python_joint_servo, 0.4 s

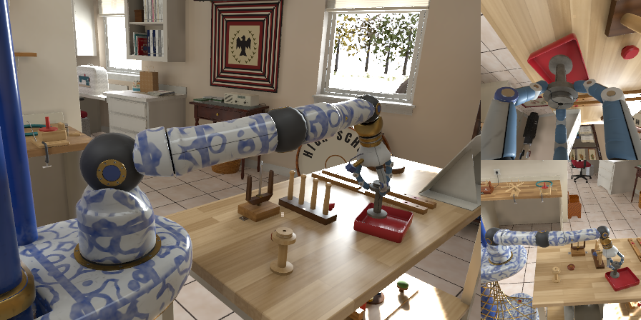R joints 33 80 79 36 -83 70 -41, 776 -209 150, 38 -12 -92, 69 70 19, 46, tips 0 -31 146, 27 16 146, -27 16 146. Torso joints 551. Base. Camera -257 -593 518, 71 64 -29, 68 -73 4
arm.servo_j([0.583, 1.396, 1.374, 0.624, -1.444, 1.216, -0.713])
arm.gripper.move(0.046)
arm.move_thumb(0.000, -0.031, 0.146)
arm.move_index(0.027, 0.016, 0.146)
arm.move_middle(-0.027, 0.016, 0.146)
torso.move(0.551)
base.move(0.000, 0.000, 0.000)

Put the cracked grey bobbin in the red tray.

arm.servo_j([0.590, 1.432, 1.344, 0.662, -1.454, 1.153, -0.686])
arm.gripper.move(0.032)
arm.move_thumb(0.000, -0.020, 0.142)
arm.move_index(0.014, 0.006, 0.140)
arm.move_middle(-0.014, 0.007, 0.141)
